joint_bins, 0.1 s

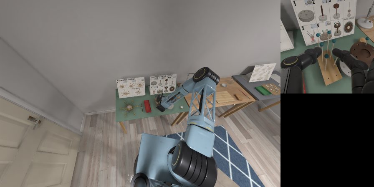R joints 17 78 28 118 8 -73 61, 751 78 1029, 86 -5 -51, -6 -100 0, 25, tips 0 -25 176, 30 123 159, 0 23 178, -30 124 157. Torso joints 863. Base. Camera 13 218 2012, 60 11 -79, 18 -98 0

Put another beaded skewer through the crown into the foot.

128 130 127 126 127 128 128 42 128 128 128 128 128 128 128 128 128 128 128 128 128 128 128 128
